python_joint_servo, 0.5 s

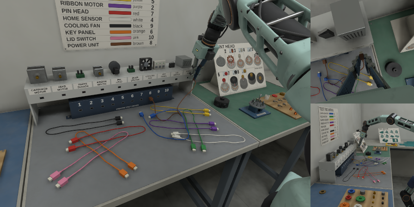R joints 31 65 -27 44 38 61 -43, 630 -467 943, 31 -7 -95, -22 -98 0, 15. Torso joints 372. Base. Camera 86 258 1263, 66 -58 -49, -63 -77 6
arm.servo_j([0.548, 1.136, -0.472, 0.773, 0.669, 1.058, -0.750])
arm.gripper.move(0.015)
torso.move(0.372)
base.move(0.000, 0.000, 0.000)

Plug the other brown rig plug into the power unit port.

arm.servo_j([0.552, 1.154, -0.465, 0.749, 0.676, 1.041, -0.747])
arm.gripper.move(0.000)
